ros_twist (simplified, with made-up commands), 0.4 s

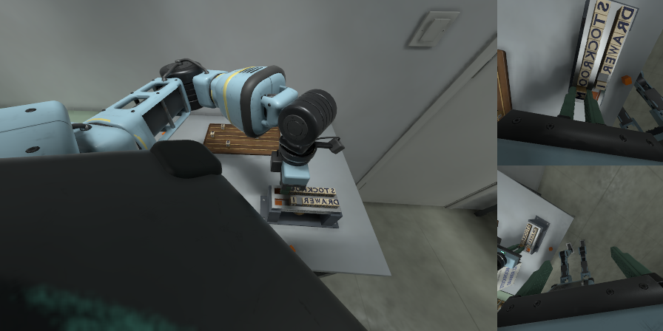R 402 -158 394, 0 0 -100, 0 -100 0, 110. L 390 171 112, 0 0 -100, -70 -71 0, 17. Base. Head 50 51. Camera 172 58 479, 41 48 -78, 76 -65 0

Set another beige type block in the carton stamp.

right_twist: {linear: {x: 0.000, y: 0.000, z: 0.000}, angular: {x: 0.00, y: 0.00, z: 0.00}}
right_gripper: {position: 0.110}
left_twist: {linear: {x: 0.006, y: -0.004, z: -0.021}, angular: {x: 0.00, y: 0.00, z: 0.00}}
left_gripper: {position: 0.000}
cmd_vel: {linear: {x: 0.000, y: 0.000}, angular: {z: 0.000}}
head: {pan: 0.00, tilt: 0.00}
